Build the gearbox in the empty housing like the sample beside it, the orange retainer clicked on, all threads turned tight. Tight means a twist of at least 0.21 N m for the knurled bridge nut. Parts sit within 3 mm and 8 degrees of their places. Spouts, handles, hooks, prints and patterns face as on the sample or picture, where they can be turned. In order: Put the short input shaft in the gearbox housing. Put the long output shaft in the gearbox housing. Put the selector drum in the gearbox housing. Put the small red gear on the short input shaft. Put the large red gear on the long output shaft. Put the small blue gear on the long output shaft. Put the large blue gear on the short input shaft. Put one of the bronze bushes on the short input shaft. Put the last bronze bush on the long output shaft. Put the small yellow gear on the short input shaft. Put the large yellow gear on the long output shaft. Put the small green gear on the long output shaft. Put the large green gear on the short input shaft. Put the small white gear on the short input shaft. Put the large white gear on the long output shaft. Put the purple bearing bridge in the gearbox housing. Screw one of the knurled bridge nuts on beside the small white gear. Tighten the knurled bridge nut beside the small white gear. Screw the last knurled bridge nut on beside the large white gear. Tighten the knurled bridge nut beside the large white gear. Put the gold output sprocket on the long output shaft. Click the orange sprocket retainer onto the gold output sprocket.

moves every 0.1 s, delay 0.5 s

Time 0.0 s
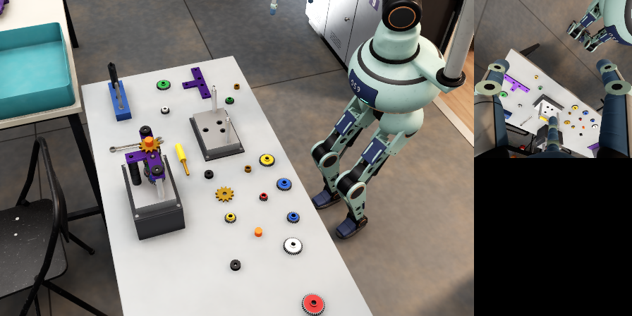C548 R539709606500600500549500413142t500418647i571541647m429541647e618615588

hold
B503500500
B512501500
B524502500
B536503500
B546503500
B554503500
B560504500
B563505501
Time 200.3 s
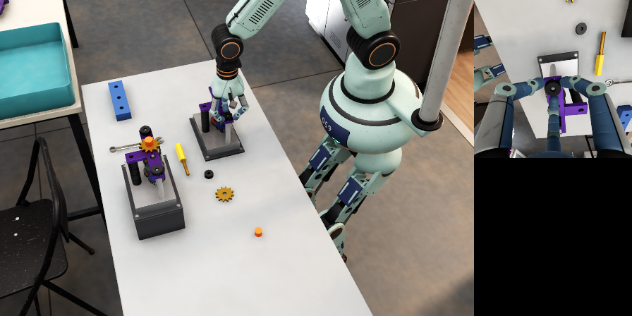C548 R493750515500600500406500533032t500476646i521510646m480514646e554626530

Rt500507497i490495495m510494495
Rt500513494i482490490m518489490
Rt500513493i482490490m518489490
hold
Ri483492491m517490491
hold
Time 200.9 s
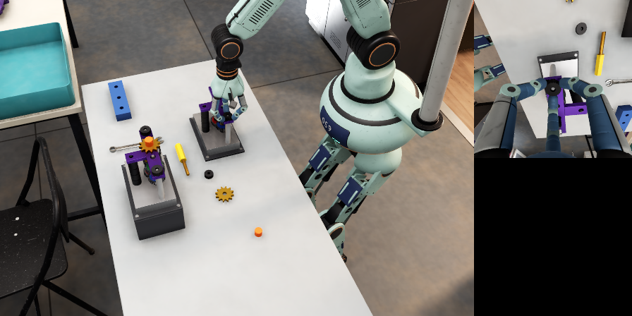C548 R493750515500600500406500533023t500481646i517509646m483510646e554626530

hold
R500500500500508500500
R500500500500516500500
R500500500500520500500
R500500500500519500500
R500499500500518500500t500514494i479493489m517486490
R500499500500515500500t500515492i476493487m518484488
R500500500500513500500t500517491i473493485m519482486
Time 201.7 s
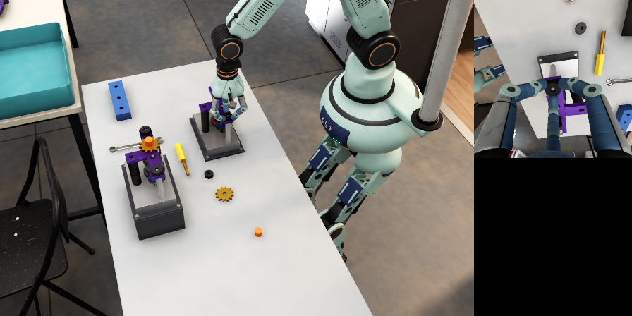C548 R493750515500600500409500541022t500481646i517508646m484511646e554626530

R500500499500513500500m518481486
R500499499500510500500i472495485m517480486
R499499500500506500500m516478487
R499499500500505500500i471496485
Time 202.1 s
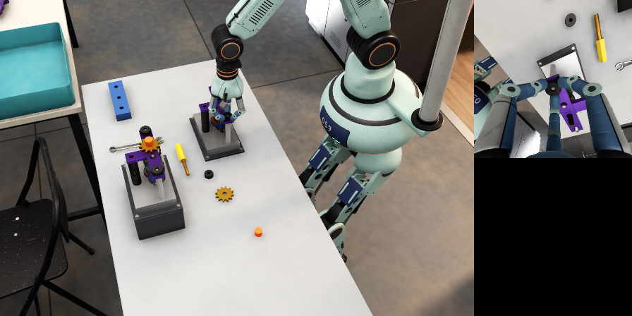C548 R493750515500600500423500564022t500481646i518506646m486512646e554626530

R499499500500505500500i471497485m515477486
R500499500500506500500
R500500500500499500500i471498485m515476486
hold
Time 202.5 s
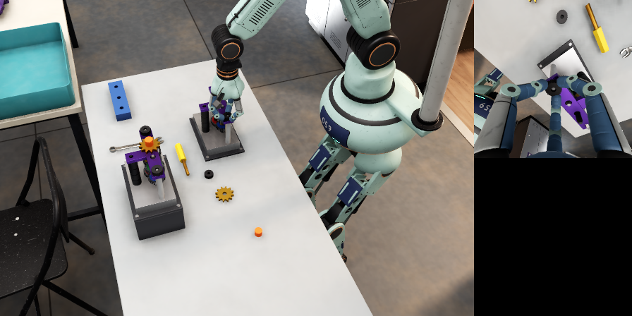C548 R493750515500600500434500575021t500482645i519505646m487514646e554626530

Ri470499485m514475486
hold
hold
Rt501512494i478499490m511482490
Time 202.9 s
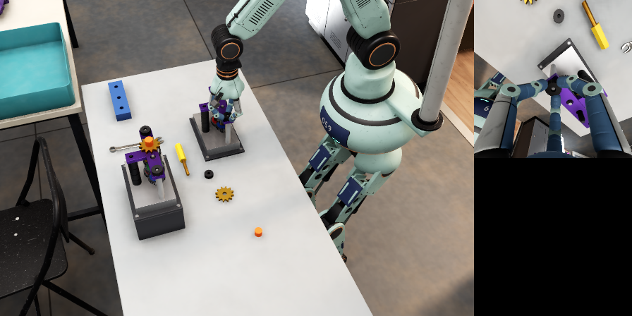C548 R493750515500600500438500579021t500482645i518505646m487513646e554626530

Rt500504499i493499498m503495498
Rt500499500i501500500m499501500
Rt500497500i503502500m497502500
Rt500495500i504503500m496501500
hold
Rt500498500i502502500m497501500
Rt500499500i501503500m496500500
Rt500499500i500503500m496499500
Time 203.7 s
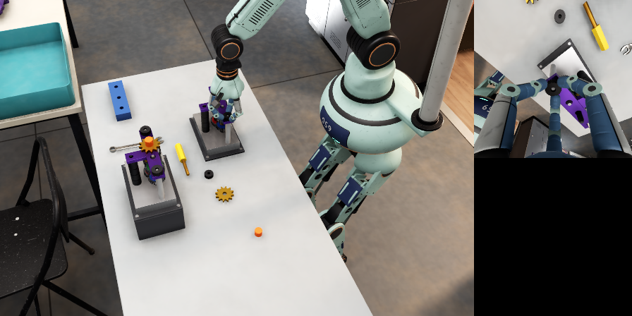C548 R493750515500600500436500577025t500480646i520506646m485514646e554626530

Ri500503500
Rt500498500i500502500
hold
Ri500501500
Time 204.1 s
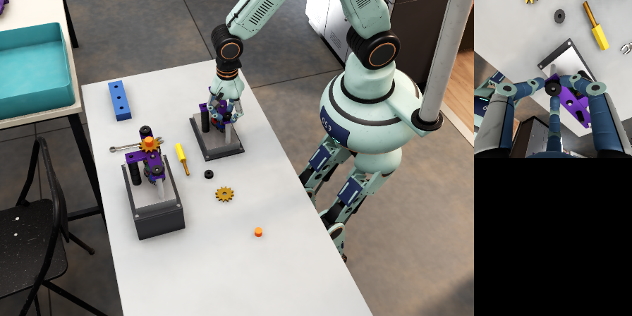C548 R493750515500600500436500577032t500476646i523509646m482515646e554626530

R500498500m499500500
R499489498500497500500
R498481496500493500500
R497483494500488500500
R496490492500483500500
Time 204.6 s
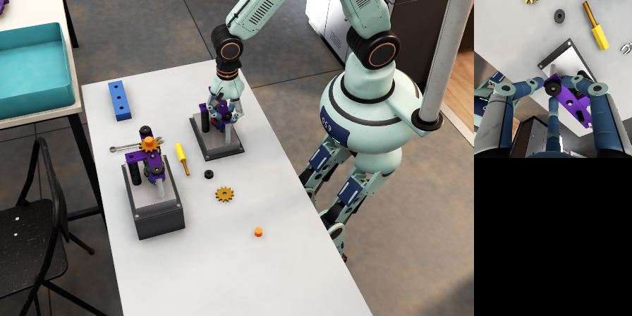C548 R493750515500600500436500577036t500474646i523512646m478514646e554626530

R494495490500481500500
R495498490500481500500
R495500490500481500500
R495502490500482500500
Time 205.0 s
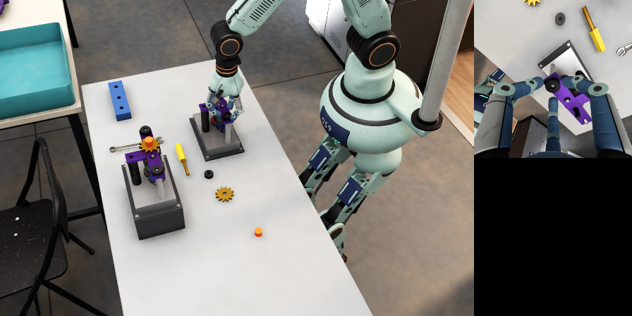C548 R493744513500600500429500570036t500474646i522513646m477514646e557625531

R494503490500482500500
R494504490500481500500
R495505490500481500500
R495506490500482500500
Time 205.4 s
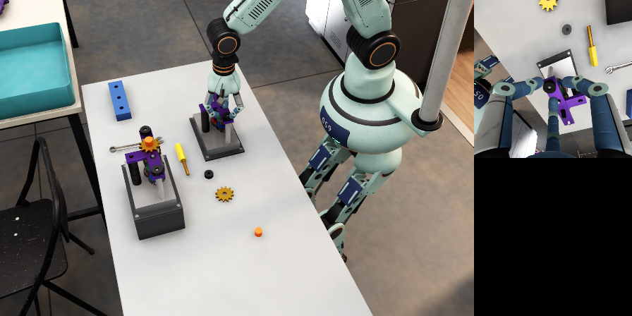C548 R490743509500600500412500547036t500474646i522513646m477514646e556625529

R495506490500481500500
R495507490500481500500
R495508490500482500500
R495509490500482500500
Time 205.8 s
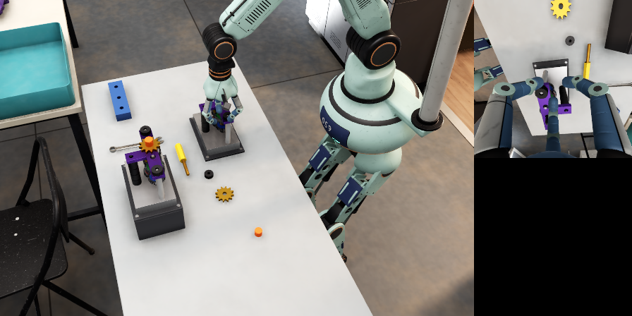C548 R488745505500600500402500521036t500474646i522513646m477514646e553627527

R494510490499482500500
R494511490499481500500
R495512490500481500500
R495512490500481501500
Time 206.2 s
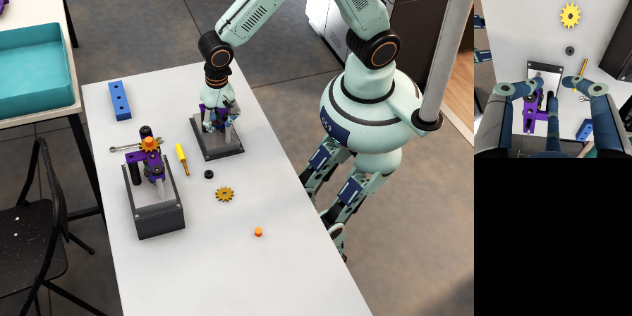C548 R486747501500600501400500496036t500474646i522513646m477514646e549630525

R495514490500482501500
R495516491500482500500
R495520490500481500500
R495523490500482500500
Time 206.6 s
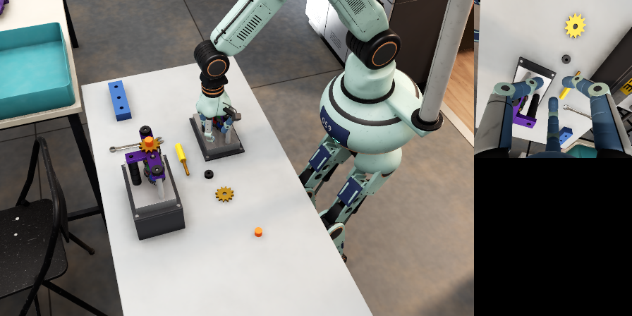C548 R483752497501600500405501468036t500474646i522513646m477514646e545634522

R495530490500482500500
R495535491500485500500
R497532495500491500500
R499524498499496500500
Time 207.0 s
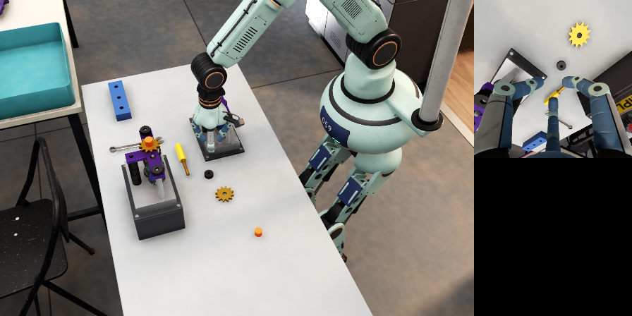C548 R481760492500600500420500440036t500474646i522513646m477514646e541638518

R500513500
R500504501
R500500500500500501500
hold
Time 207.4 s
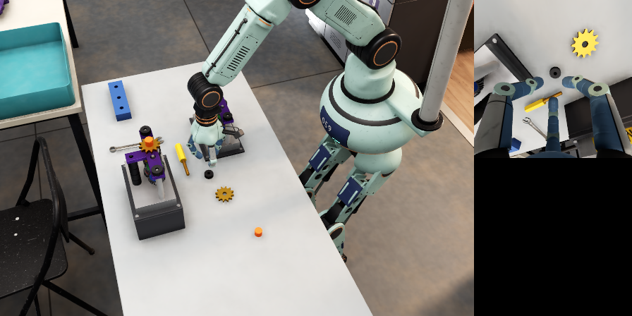C548 R479773488501600501435501424036t500474646i522513646m477514646e534647514

hold
R500507500
R500515500
R500518500
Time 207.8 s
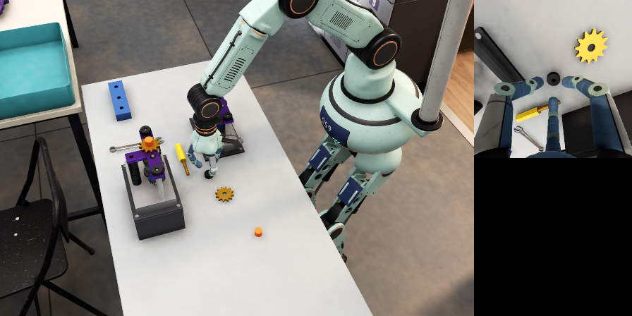C548 R479777488500600500436500423036t500474646i522513646m477514646e532649513

R500517500
R500512500
R500507500
R500503500
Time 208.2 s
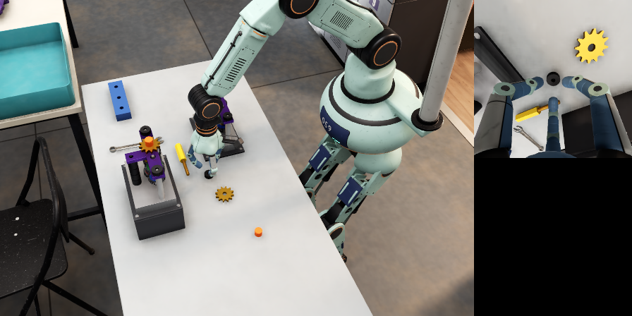C548 R479780488500600500436500423036t500474646i522513646m477514646e531651512

hold
R500501500t500500501i501501501
Rt500503501i497499501m503498501
Rt500504501
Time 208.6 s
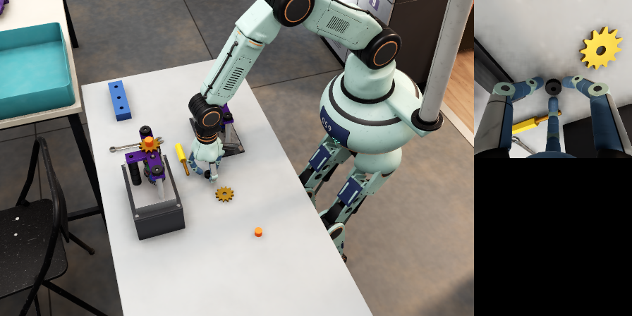C548 R479785488500600500436500423036t500474646i522513646m477514646e529654511

Rt500505500i496498500m503497500
Rt500506500i495497500m505497500
Rt500506500i495497500m505497500
Rt500505500i495498500
Rt500502499i498499499m502499499
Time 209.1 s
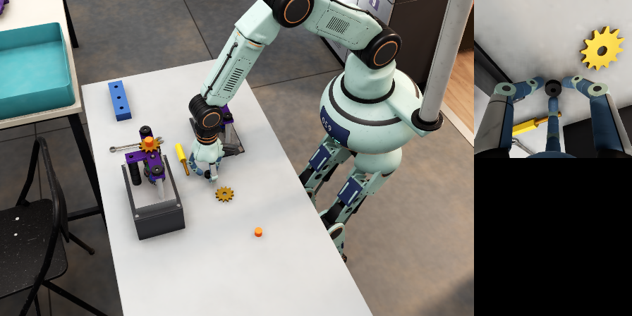C548 R479785488500600500436500423033t500476647i521512647m479513647e529654511

Rt500505497i493496496m506496496
Rt500508496i489494494m511494494
Rt500510495i487493493m513492493
Ri488493494m512493494
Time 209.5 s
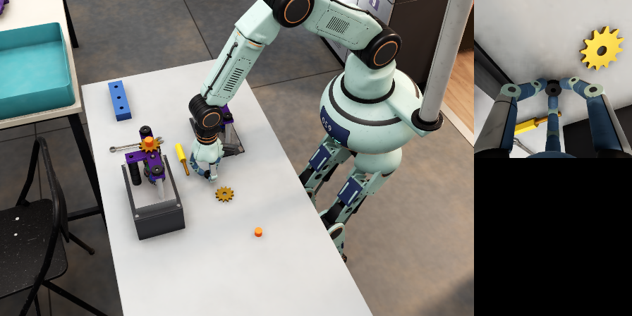C548 R479785488500600500436500423024t500481647i518510647m482510647e529654511

hold
hold
R500497500
R500491500
R500480501
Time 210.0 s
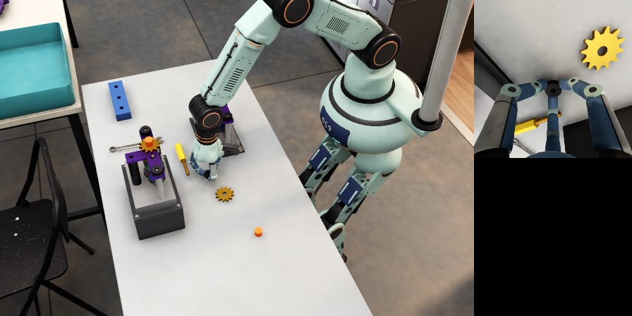C548 R479785488500600500436500423022t500482646i517510646m483510646e529654511

R500470503500498500500
R501460510500492500500
R501454516500487500500
R501458521500483499500
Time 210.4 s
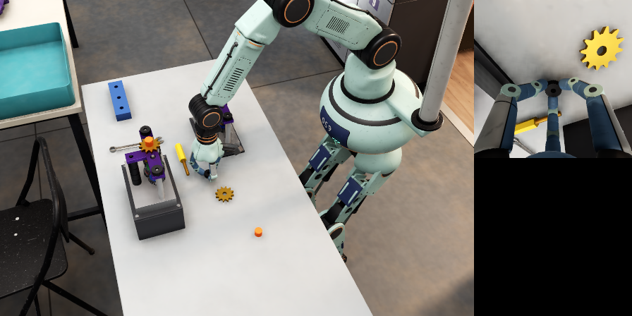C548 R479783488500600500436500423022t500482646i517510646m483510646e529653512

R501466522501482499500
R501472523501481500500
R501476523501481500500
R501480523500481500500
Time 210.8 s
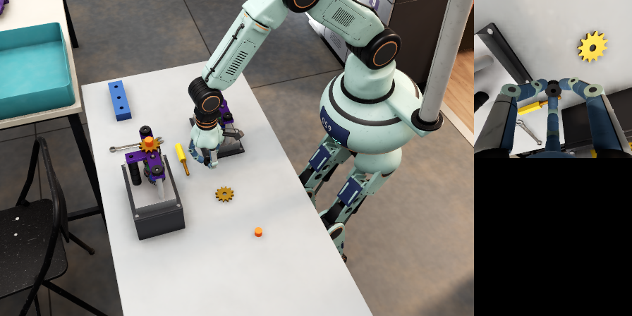C548 R479767492499600500444499417022t500482646i517510646m483510646e536643517

R501483523500481499500
R500485523501481499500
R500486523501481500500
R501488523500481500500
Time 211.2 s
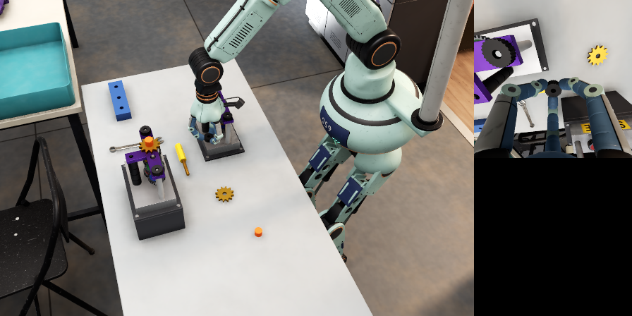C548 R480754502499600500470500405022t500482646i517510646m483510646e543635524

R501488523500481500500
R501490523501481500500
R501491523501481500500
R501492523500481500500
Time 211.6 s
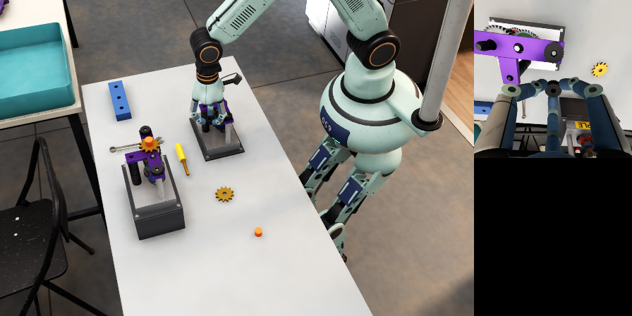C548 R480748512500600500498500400022t500482646i517510646m483510646e547631529

R501493522500482500500
R501494522501482500500
R501495522501481500500
R500497523500481499500
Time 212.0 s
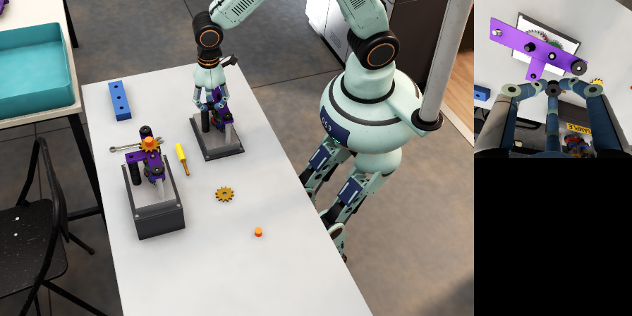C548 R481743523500600500530500404022t500482646i517510646m483510646e550628533

R500498523500481499500m513494494
R501499523501481500500
R501501523501481500500
R501504523500481500500
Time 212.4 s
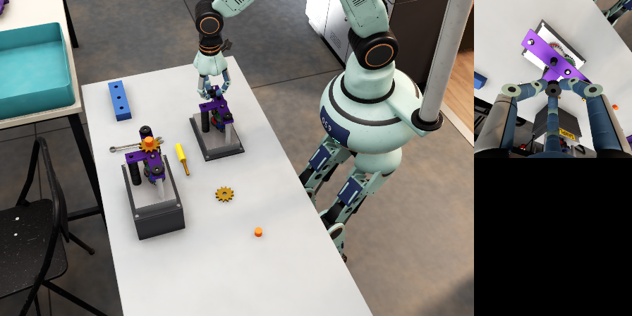C548 R481740533500600500555500417022t500482646i517510646m483510646e552626536

R501508521500482500500
R500514516500487500500
R500517511501492500500
R500511505501496500500
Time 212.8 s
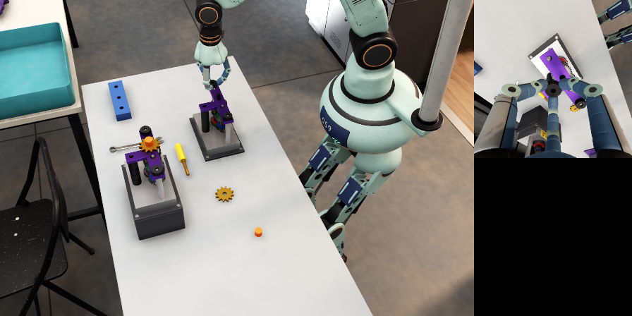C548 R482740542500600500574500433022t500482646i517510646m483510646e552626539

R500504501
hold
hold
Rt500511496i486491493m514492493
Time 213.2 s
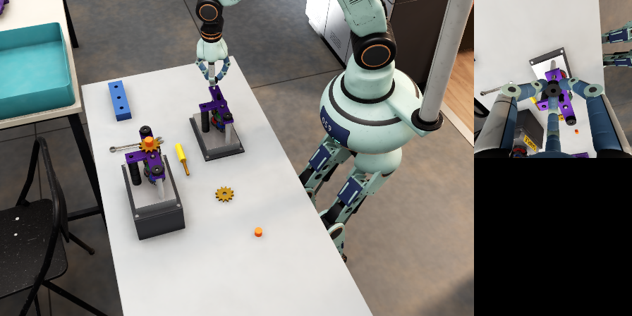C548 R482745549500600500586500449022t500482646i517510646m483510646e549627542

R500502500499500500500t500512495i485491492m516491492
R501503500
R501504500i484491492
R500504500
R499504500
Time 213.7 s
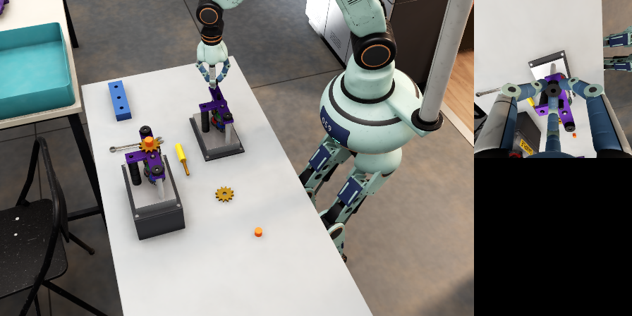C548 R482746549500600501587500450022t500482646i517510646m483510646e549628542

R499504500
R500503500
R500503500
R500502500
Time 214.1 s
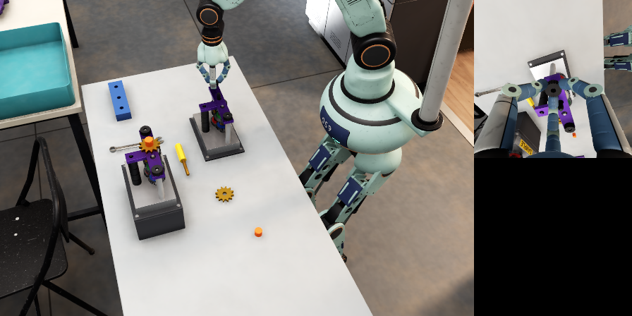C548 R482748549500600500587500450022t500482646i517509646m484510646e548628542

hold
R500500500
hold
hold
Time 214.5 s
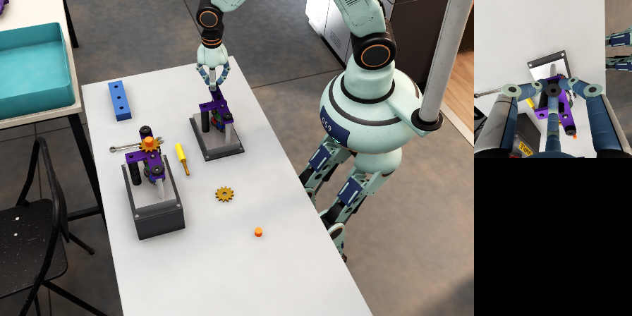C548 R482749549500600500587500450022t500482646i517509646m483510646e547629542

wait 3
R500500500500522500500
R500500500500544500500
R500501500500553500500
R500501500500554500500m515490491
R500500500500554500500
R500500500500553500500
